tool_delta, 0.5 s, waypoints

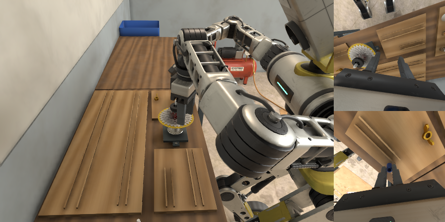R 81 502 882, 0 100 0, -89 0 46, 16. L 57 370 519, -2 100 0, -46 -1 -89, 50. Base. Camera 554, 1 57 82, 100 -1 0

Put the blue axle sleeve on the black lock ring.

R551485420500500500484 L568594510500501472500 B500500500
